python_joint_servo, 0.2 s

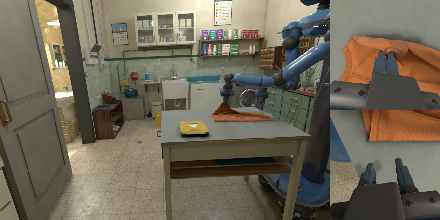R joints -16 -21 131 5 -98 -73, 324 -126 892, 17 14 -98, 98 0 17, 40. L joints -21 40 59 21 -91 -68, 625 -74 943, 0 -38 -93, -100 0 0, 4. Torso joints 725. Base. Camera 1032 1379 1298, 7 -96 -27, -100 -6 -5
right.servo_j([-0.281, -0.374, 2.288, 0.085, -1.708, -1.279])
right.gripper.move(0.040)
left.servo_j([-0.360, 0.703, 1.025, 0.361, -1.585, -1.182])
left.gripper.move(0.004)
torso.move(0.725)
base.move(0.000, 0.000, 0.000)

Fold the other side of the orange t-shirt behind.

left.servo_j([-0.323, 0.676, 1.068, 0.358, -1.616, -1.211])
left.gripper.move(0.005)
